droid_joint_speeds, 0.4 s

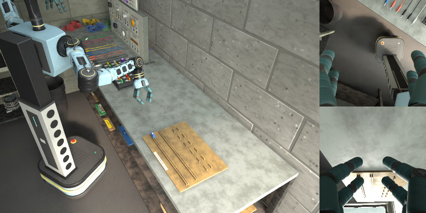R joints 100 131 -107 123 55 -95 23, 167 -612 957, -21 -39 -90, 87 -50 2, 29, tips 18 -23 131, 19 23 131, -19 23 131, -19 -23 131. L joints 153 52 -122 98 -52 107 -50, 402 270 1261, 0 0 -100, 0 -100 0, 112, tips 19 66 131, 19 -66 131, -19 -66 131, -19 66 131. Torso joints 732. Base. Camera -776 -1250 1828, 68 39 -63, 50 -86 1

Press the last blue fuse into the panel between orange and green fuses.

[-0.08, 0.25, 0.13, -0.53, 0.05, 0.37, -0.69, 0.74, 0.000, 0.000, 0.000, 0.000, 0.000, 0.000, 0.000, 0.000, 0.000, 0.000, 0.000, 0.000, 0.00, 0.00, 0.00, -0.01, 0.00, 0.00, 0.00, 0.00, 0.000, 0.000, 0.000, 0.000, 0.000, 0.000, 0.000, 0.000, 0.000, 0.000, 0.000, 0.000, -0.002, 0.000, 0.000, 0.000]
